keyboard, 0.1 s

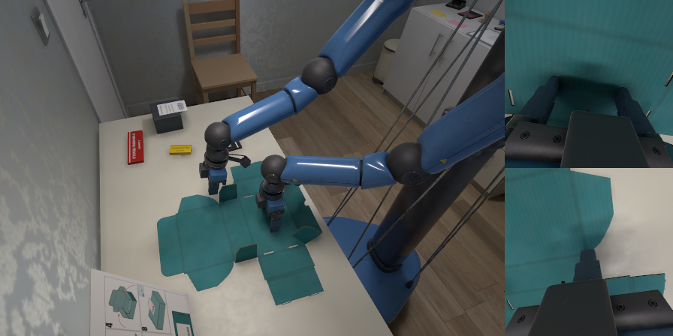R -115 756 605, -14 99 -4, -28 0 96, 0. L 66 811 545, 0 100 0, -28 0 96, 84. Base. Camera 825, 1 73 68, 100 -1 0

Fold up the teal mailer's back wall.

R> f4
